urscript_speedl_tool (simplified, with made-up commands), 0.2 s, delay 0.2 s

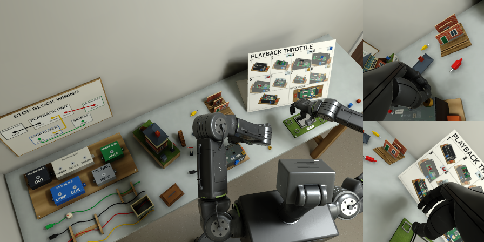R 521 1255 733, 0 100 0, -49 0 87, 24, tips 12 21 104, 20 58 106, 5 58 105, -8 34 56, -18 33 50. L 260 1326 645, 0 100 1, 83 0 -56, 0, tips 17 -41 101, 20 -51 106, 5 -50 106, -8 -33 55, -18 -33 50. Base. Camera 2256, 2 87 49, 100 -2 0

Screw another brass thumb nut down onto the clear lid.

right: speedl(in_tool([-0.003, -0.001, 0.001, 0.00, 0.00, 0.00]), a=5)
right: rq_move(177)
right: set_thumb([0.000, 0.000, 0.000])
right: set_index([0.000, 0.000, 0.000])
right: set_middle([0.000, 0.000, 0.000])
right: set_ring([0.000, 0.000, 0.000])
right: set_little([0.000, 0.000, 0.000])
left: speedl(in_tool([-0.005, 0.016, 0.008, 0.01, 0.01, 1.23]), a=5)
left: rq_move(146)
left: set_thumb([-0.008, 0.018, -0.003])
left: set_index([0.000, 0.000, 0.000])
left: set_middle([0.000, 0.000, 0.000])
left: set_ring([0.000, 0.000, 0.000])
left: set_little([0.000, 0.000, 0.000])
set_base([0.000, 0.000, 0.00])
